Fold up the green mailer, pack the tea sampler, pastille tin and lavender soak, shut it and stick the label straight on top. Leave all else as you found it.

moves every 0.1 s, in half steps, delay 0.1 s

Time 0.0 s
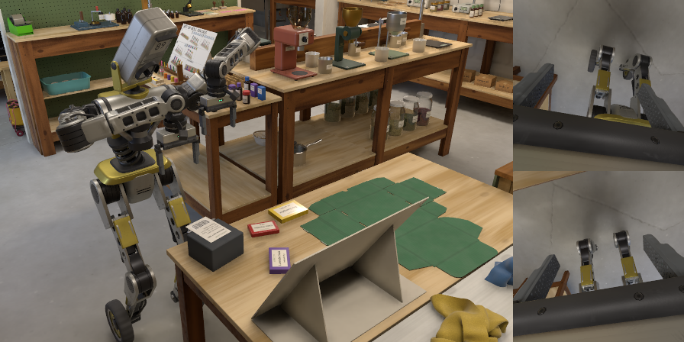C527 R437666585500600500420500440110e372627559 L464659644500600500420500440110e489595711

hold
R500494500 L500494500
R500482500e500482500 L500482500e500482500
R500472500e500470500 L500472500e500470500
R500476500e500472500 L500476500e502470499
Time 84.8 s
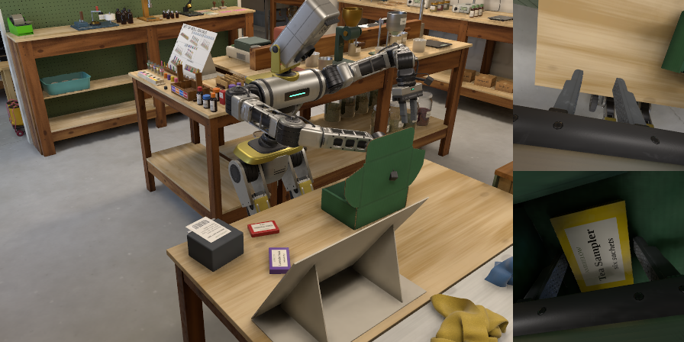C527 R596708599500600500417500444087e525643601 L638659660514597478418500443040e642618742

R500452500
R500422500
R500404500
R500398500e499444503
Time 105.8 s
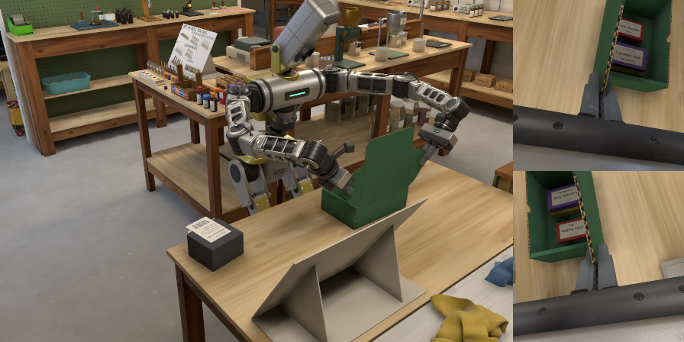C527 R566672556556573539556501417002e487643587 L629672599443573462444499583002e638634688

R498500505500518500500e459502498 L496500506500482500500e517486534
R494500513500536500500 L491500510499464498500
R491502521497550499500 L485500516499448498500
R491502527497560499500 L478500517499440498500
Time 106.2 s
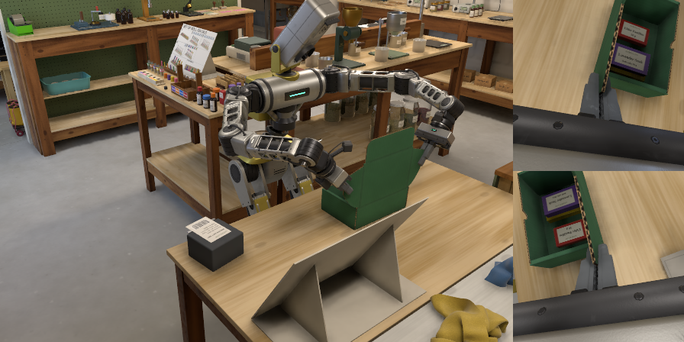C527 R565672557561573531544501410002e478644587 L629672600449573454433500574002e641632696

R493502528499560498500 L477500517499440498500e511450562
R496502525500552500500 L477502513500448500500e499442537
R500502522500546500500 L479502508500454500500e491442516
R501502521500544500500 L481502505500456500500
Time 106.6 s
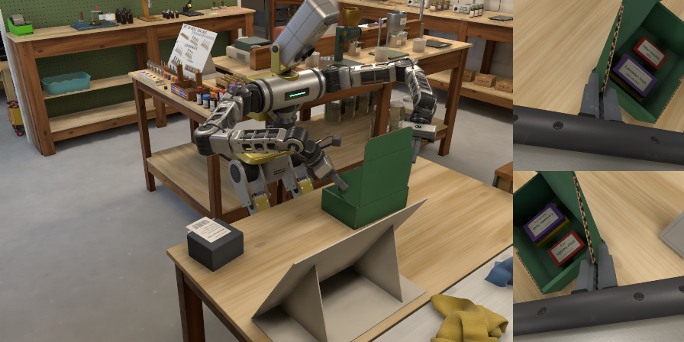C527 R564672562569572501503498400002e460644590 L624672603474572436408502539002e644623710

R503502520500544500500 L481502505501456502500
R505502519503542501500 L480502503503456503500e485466482
R506502517503542501500e517506494 L481502501503456503500e493496477
R509504518502546499500 L480502499501454502500e497514469
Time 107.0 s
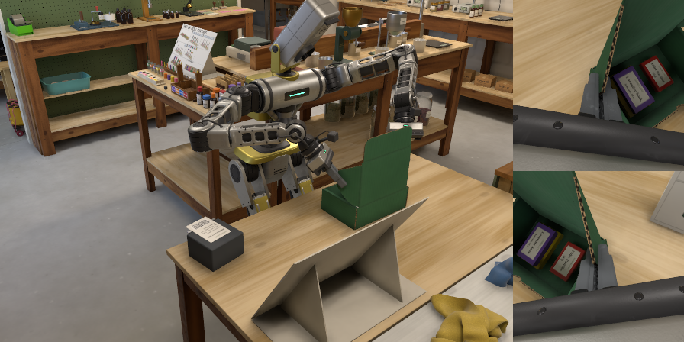C527 R564672566566572477469498405002e457642591 L620672605497572430400502506002e641612709

R510506522499552498500 L476504498498448501500e491512454
R511508524496556495500 L473506497493444498500
R511510524492554490500 L473508497488446496500
R508512522489546487500 L476512498483452496500
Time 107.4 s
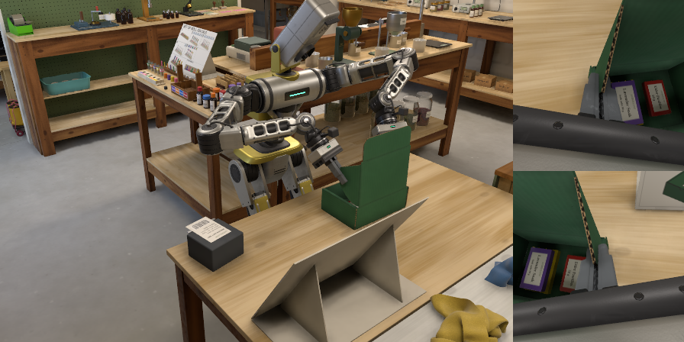C527 R566672571554569452435498424002e465644589 L615673605525569432405502468002e639614700

R506514521485538484500 L477514502480460493500
R501518521482530481500 L481516505475470490500e472518442
R499520520477522479500 L482520509472480487500
R496524517474512478500 L485524510470486483500
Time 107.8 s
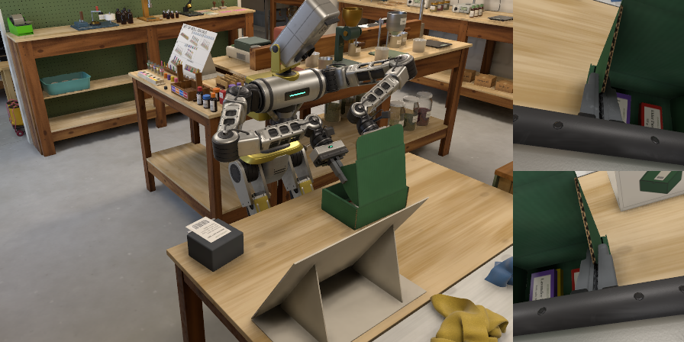C527 R567675575544555429415501447002e476650588 L611675605550555433420499440002e633617686

R493526515470506477500 L487526511470494482500
R490528514468500478500e491538510 L490528512468500478500e483544461
R490530512467496480500e485532510 L492530514469504475500
R492526507471494485500 L493526511475506479500e487550477
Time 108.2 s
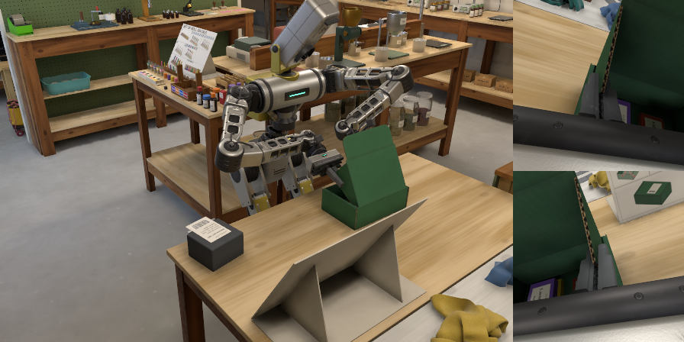C527 R566680579548529417413505452002e476659590 L608680608560529425423495437002e629626677

R495516504485496493500 L498516505487504488500e496532491
L499506503e503514501
R501502502 Le503502503
hold
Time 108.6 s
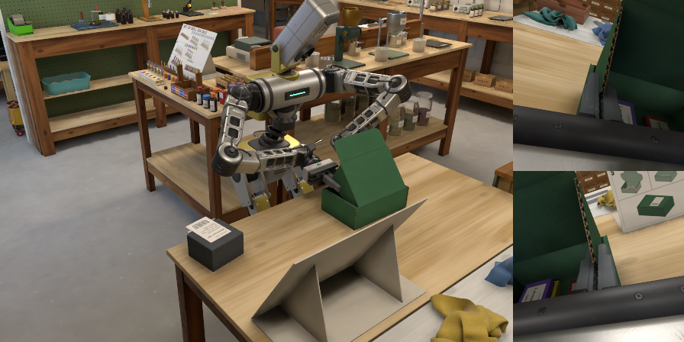C527 R564683580552513415415505448002e474663591 L607683609560513421421496439002e628633674

L500500500500500500500
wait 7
L500500500500500500514
hold
hold
hold
hold
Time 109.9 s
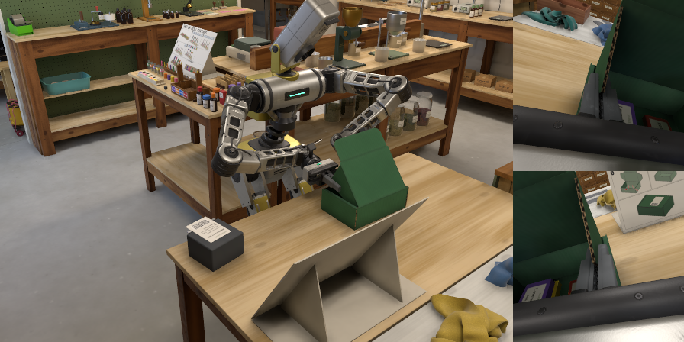C527 R564683580552513415414505448002e474663591 L607683609560513421421496439002e628633674

hold
L499500503
L484498521501500502500
L469492544503500501500
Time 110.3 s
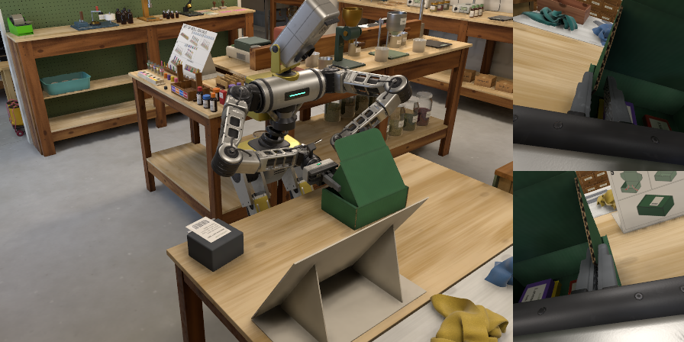C527 R564683580552513415414505449002e474663591 L607683610560513421421496439016e628633674

L474472557513508495500e509466514
L497452559526518488500e528422547
L530438546537526484500e546386600
L554432531542532482500
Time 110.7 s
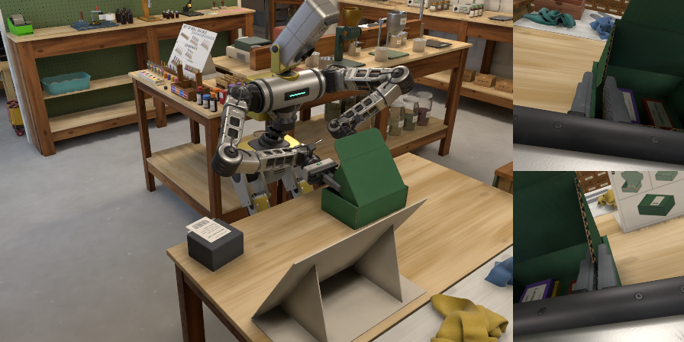C527 R564683580552513416415505448002e474663591 L604676622553522418415508447016e630625679

L559430514548534480540e541402679
L551430500552538478540e516428669
L540434487552540478539e484428623
L523444476547536482500
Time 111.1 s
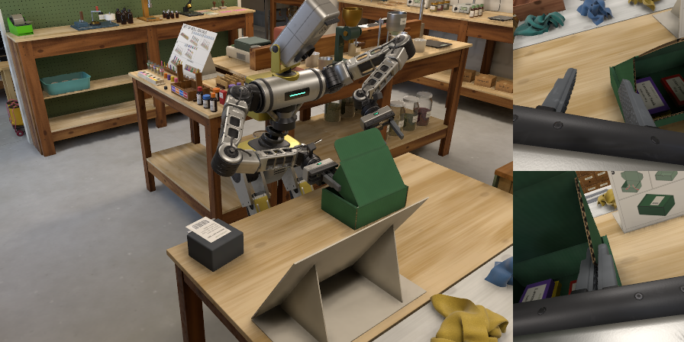C527 R564683580552513416415505448002e474663591 L616661624536545418409535479068e638604713

L515454471541530485500
L514458469537528484500e456446497
L514458469537528484500e478476487
L513460472537528484500e495498476
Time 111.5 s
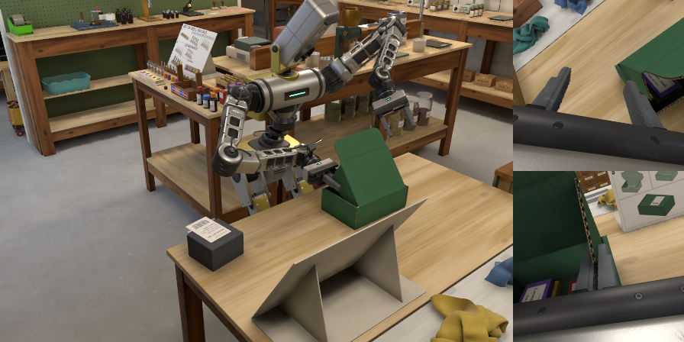C527 R564683580552513416415505448002e474663591 L620650618525564428413548513069e629589721

L513460472537528484500e506512466
L496464465540530483500e503516439
L469468452546534481500
L435482441542532482500
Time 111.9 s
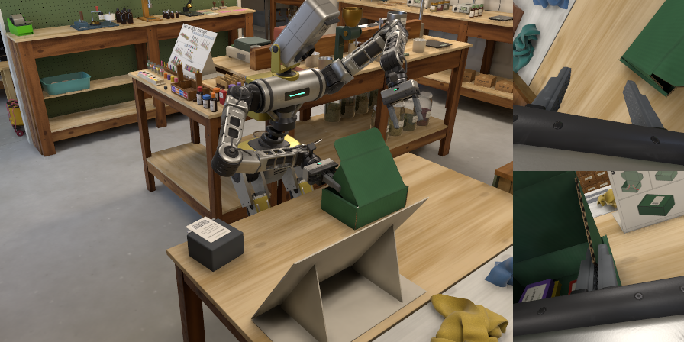C527 R564683580552513416415505448002e474663591 L620641610520581445426549545069e629590713

L408496436535526485500
L396504439529522487500e418494390
L392508440527522488500e409502395
L413514462520516490500e430508428
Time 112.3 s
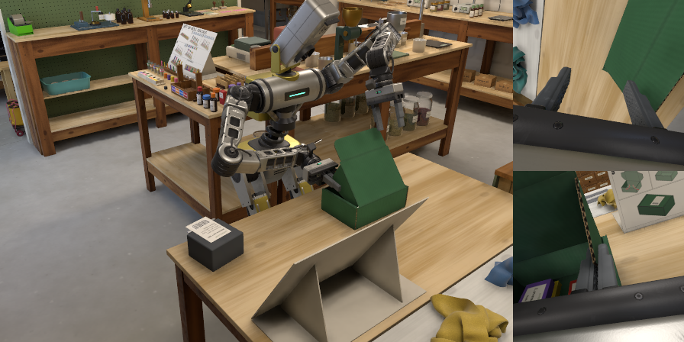C527 R564683580552513416415505448002e474663591 L600640597520591464442541571069e615588688

L445524497509508496500e469502473
L472526521
L480528527
L482530526501500502500
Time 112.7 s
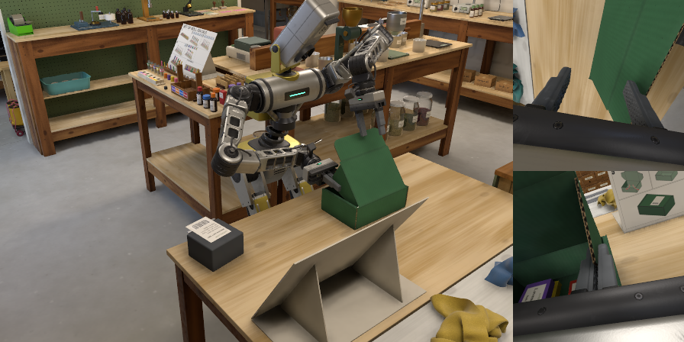C527 R564683580552513416415505448002e474663591 L588645597521593469448537577069e606589679

L485532523505500502500
L488540519511500507500
L491548516514500510505
L496556508516500509500e506524481
